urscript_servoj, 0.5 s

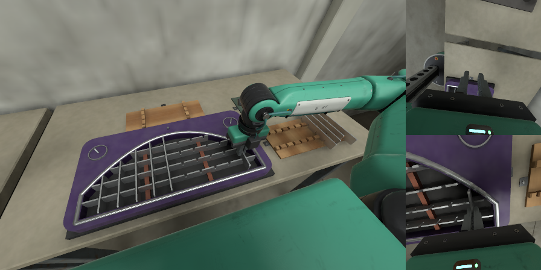R joints 93 62 -92 142 -89 89 80, 363 -231 913, 0 0 -100, 0 -100 0, 3. L joints 148 83 -120 114 -73 112 -58, 414 482 1106, 0 0 -100, 100 0 0, 22. Torso joints 559. Base. Head -17 50. Camera 127 -21 1345, 61 -19 -77, -29 -96 0
servoj([1.6192, 1.0771, -1.6119, 2.4764, -1.5575, 1.5547, 1.3987]) # right
rq_move(248) # right
servoj([2.5768, 1.4525, -2.0894, 1.9812, -1.2710, 1.9625, -1.0101]) # left
rq_move(205) # left
set_torso([0.559])
set_base([0.000, 0.000, 0.0000])
set_head([-0.2959, 0.8740])

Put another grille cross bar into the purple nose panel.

servoj([1.5707, 1.0765, -1.6387, 2.4731, -1.6253, 1.5274, 1.3942]) # right
rq_move(254) # right
set_base([0.000, 0.000, -0.0003])
